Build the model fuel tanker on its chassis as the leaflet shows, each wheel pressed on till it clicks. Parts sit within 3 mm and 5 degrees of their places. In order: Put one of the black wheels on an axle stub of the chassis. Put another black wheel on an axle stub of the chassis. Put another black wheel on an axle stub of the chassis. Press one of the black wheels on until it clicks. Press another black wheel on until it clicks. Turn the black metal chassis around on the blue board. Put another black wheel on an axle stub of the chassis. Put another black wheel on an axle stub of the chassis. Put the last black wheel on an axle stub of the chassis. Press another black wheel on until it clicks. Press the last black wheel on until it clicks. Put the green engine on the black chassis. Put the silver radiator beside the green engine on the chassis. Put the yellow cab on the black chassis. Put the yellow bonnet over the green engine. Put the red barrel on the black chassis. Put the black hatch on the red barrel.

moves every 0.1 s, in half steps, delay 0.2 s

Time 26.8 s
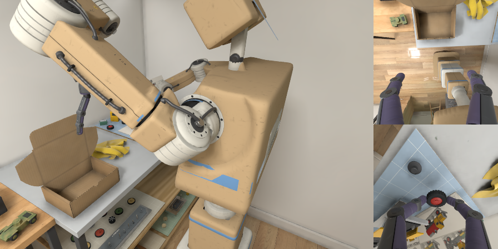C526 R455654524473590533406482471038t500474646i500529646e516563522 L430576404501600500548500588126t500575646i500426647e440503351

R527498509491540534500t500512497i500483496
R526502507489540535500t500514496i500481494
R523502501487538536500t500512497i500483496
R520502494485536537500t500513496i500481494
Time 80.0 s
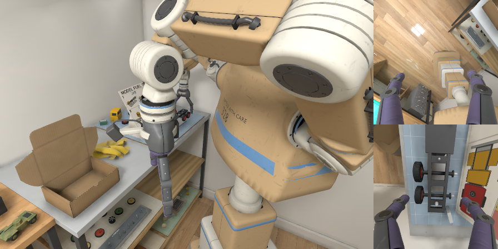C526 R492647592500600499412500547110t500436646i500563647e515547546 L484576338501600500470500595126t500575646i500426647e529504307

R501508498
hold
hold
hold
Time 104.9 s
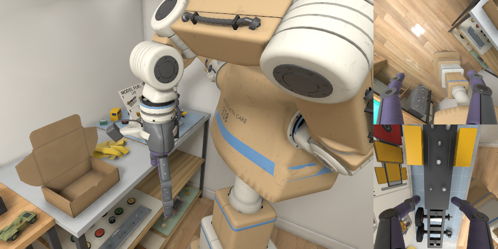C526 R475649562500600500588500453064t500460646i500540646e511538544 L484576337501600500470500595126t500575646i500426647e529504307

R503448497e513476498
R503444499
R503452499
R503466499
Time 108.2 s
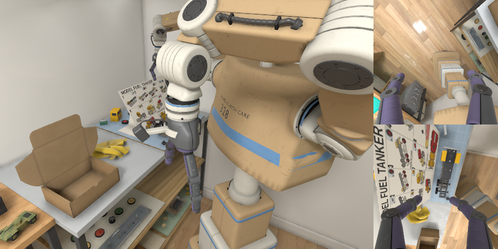C526 R456587562500600500594500466057t500463646i500536646e505504534 L496576340500600500457500590126t500575646i500426647e545504317

B481457576
B481456577
B481456577
B482457575
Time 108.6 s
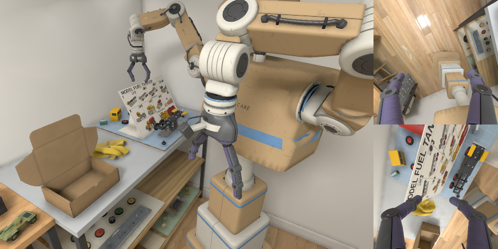C526 R426587555500600500599500487057t500463646i500536646e480504539 L514576348500600500438500579126t500575646i500426647e567504336

B483460570
B484465563
B485468558
B488473548
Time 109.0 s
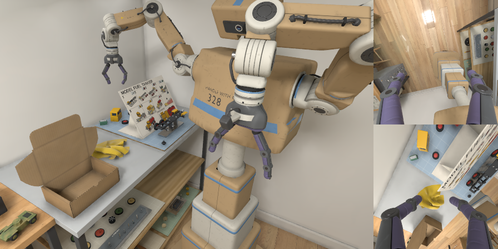C526 R397588542500600500600500510057t500463646i500536646e454504539 L529576360500600500422500563126t500575646i500426647e584504360

B490478538
B493485527
B496491516
hold
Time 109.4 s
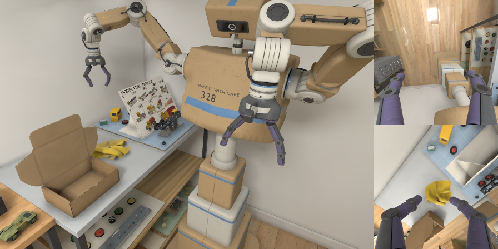C526 R381587530500600500597500525057t500463646i500536646e437503535 L539576370500600500414500550126t500575646i500426647e593504378

R504496500
hold
hold
hold
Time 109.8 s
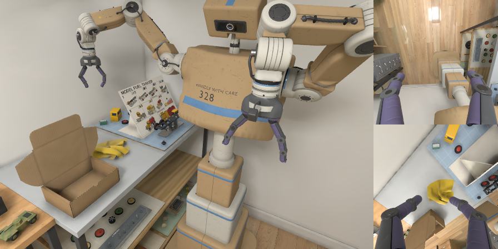C526 R378587527500600500596500527057t500463646i500536646e434503534 L541576371500600501412500548126t500575646i500426647e594504381

hold
hold
hold
R507512514501488497500
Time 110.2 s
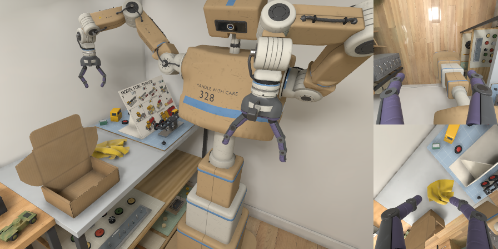C526 R378588527500600500596500527057t500463646i500536646e434504534 L540576372500600500412500548126t500575646i500426647e594504382

R512532528502474495500
R515552542501462493500
R516564553500452491500
R520574560500444487500
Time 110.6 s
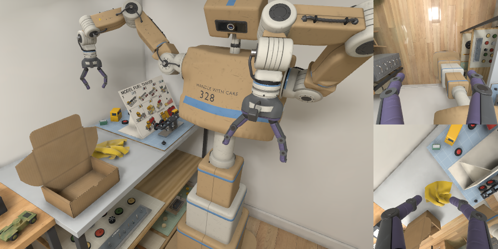C526 R378590529502600500594498533057t500463646i500536646e433505535 L540576372500600500412500548126t500575646i500426647e594504381

R523582567500438487500
R524584568497436486500
R524584568495436487500
R522584568495436487500
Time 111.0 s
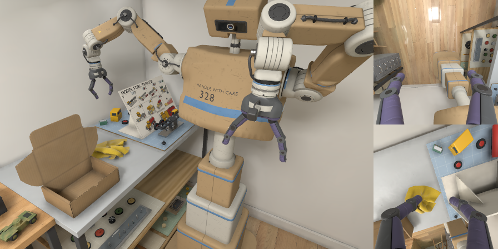C526 R382608543511599503570490571057t500463646i500536646e428512536 L540576372500600500412500548126t500575646i500426647e594504381

R522584568493436486500
R523584569492438484500
R523586569490438485500
R521576561490444485500
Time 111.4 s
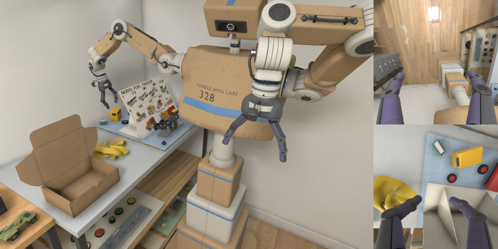C526 R387627558521598505528489595057t500463646i500536646e420525537 L540576372500600500412500548126t500575646i500426647e594504381

R520570555491448487500
R516554544491460491500
R512540532492470493500
R507518517496484497500
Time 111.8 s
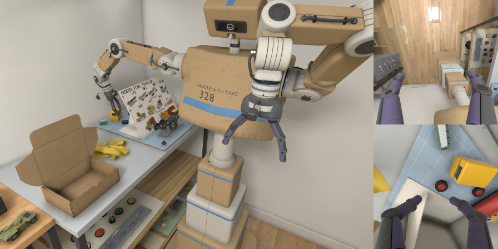C526 R391645571531595509484496599057t500463646i500536646e415544537 L540576372500600500412500548126t500575646i500426647e594504381

R505504504
hold
hold
hold
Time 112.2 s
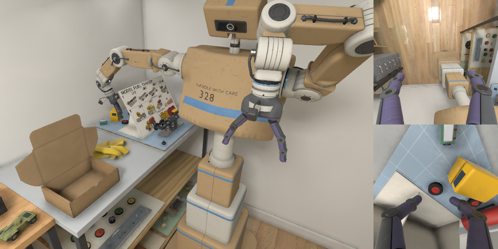C526 R393651576533594510470501595057t500463646i500536646e415552538 L540576372500600500412500548126t500575646i500426647e594504381

hold
hold
R509508504
R514520506502502499500
R517530507
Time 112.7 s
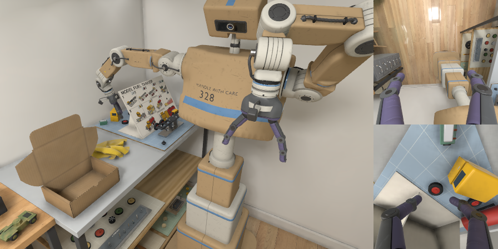C526 R393651576532594510470500595057t500463646i500536646e415552538 L540576372500600500412500548126t500575646i500426647e594504381

R518534509501502502500
R515534508
R512530505
R508520503
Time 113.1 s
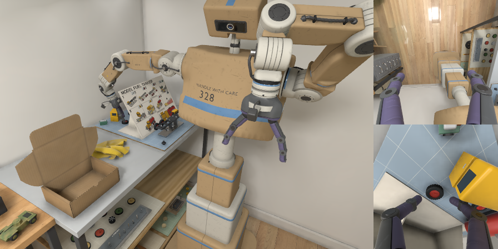C526 R396659577533594510471500596057t500463646i500536646e416557539 L540576372500600500412500548126t500575646i500426647e594504381

R505512502
hold
hold
R503496501
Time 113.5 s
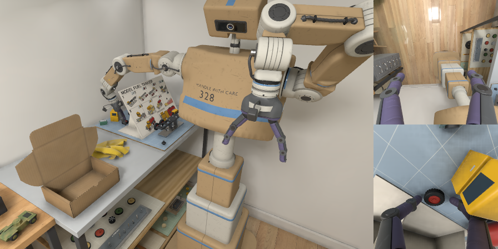C526 R397664577533594510471500596057t500463646i500536646e416562539 L540576372500600500412500548126t500575646i500426647e594504381

hold
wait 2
Rt500505500i500495500
hold
Rt500505500i500495500
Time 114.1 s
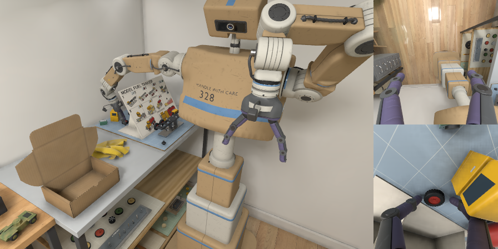C526 R396664577533594510471500596057t500463646i500536646e416563539 L540576372500600500412500548126t500575646i500426647e594504381

Rt500505500i500495500
Rt500505500i500495500
Rt500505500i500495500
Rt500501500i500499500
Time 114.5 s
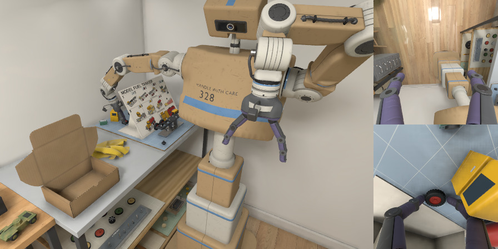C526 R396664577533594510471500596044t500470646i500530646e416563539 L540576372500600500412500548126t500575646i500426647e594504381

Rt500506498i500491498
Rt500513496i500482495
Rt500517495i500475492
hold
Rt500517495i500475492
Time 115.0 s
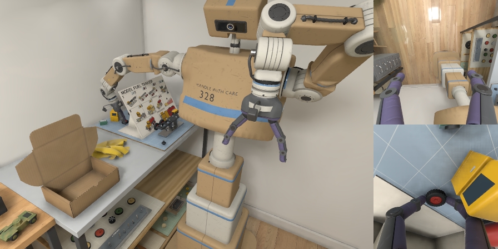C526 R396664577533594510471500596039t500473646i500528646e416563539 L540576372500600500412500548126t500575646i500426647e594504381

hold
Rt500511497i500482495
R505498502t500507498i500489497
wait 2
R504484500t500509498i500487497
R504468498t500510498i500484496
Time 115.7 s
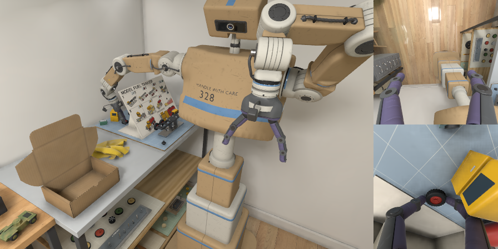C526 R396664578532594510471499596039t500472646i500528646e416563539 L540576372500600500412500548126t500575646i500426647e594504381

R502452490t500512497i500482495
R499438480499500503500t500510497i500485496
R493424465498500505500t500508498i500488497
R490416451498500505500t500510497i500485496
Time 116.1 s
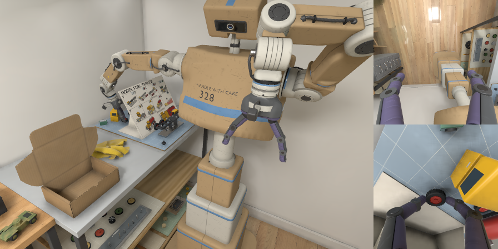C526 R396658576532594510471499596038t500473646i500528646e415556539 L540576372500600500412500548126t500575646i500426647e594504381

R486412439497500506500t500512497i500482495
R485410431497500506500t500514496i500480494e513412477
R483412428497502506500t500515496i500478493
R483412428495502507500t500517495i500475492
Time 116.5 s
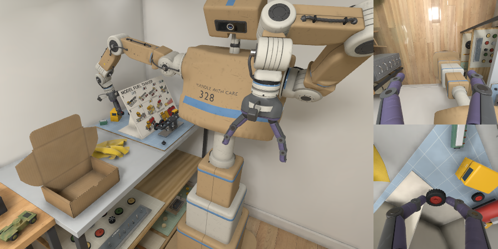C526 R393641566527596510471499596038t500473646i500528646e415535534 L540576372500600500412500548126t500575646i500426647e594504381

R483410428495500507500
R484410425497500506500
R483412428497500506500
R482412431497500506500
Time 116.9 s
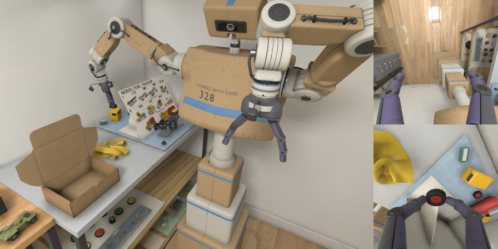C526 R389622550521597507471499596037t500473646i500528646e421517529 L540576372500600500412500548126t500575646i500426647e594504382

R485414431495500507500
R485414431495500507500
R484418434497500506500
R487428441497502506500
